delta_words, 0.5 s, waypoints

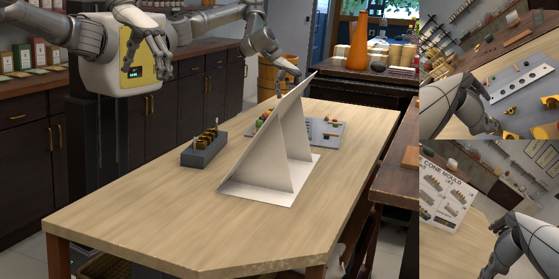R -134 192 1084, 0 100 0, 82 0 -58, 104, tips 9 -10 133, 25 112 135, 6 113 135, -11 113 131. L 314 386 1775, 0 100 0, -99 0 10, 29, tips 13 -20 134, 16 -82 136, 6 -47 80, -11 -43 71. Base. Camera 1337, 1 31 95, 100 -4 0

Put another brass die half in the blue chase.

R down 1 near 1 tipaway 0t500500500i500500500m500500500r500500500 L left 5 down 5 away 24 cw 1 open 1t500500500i500499500m500500500r500500500 B500500500
